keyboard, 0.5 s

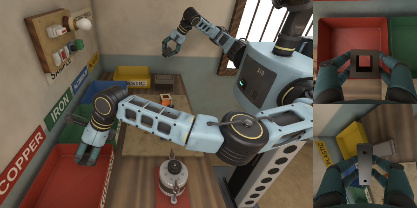R 78 316 971, -46 86 20, 82 50 -26, 23, tips 18 -19 130, 19 20 131, -19 20 131, -19 -19 131. L -200 441 344, -44 90 0, -1 0 100, 48, tips 19 31 130, 19 -33 131, -19 -33 131, -19 31 131. Base. Camera 564, 2 58 81, 100 -4 0

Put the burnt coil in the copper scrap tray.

R> x15 L> f36 x15
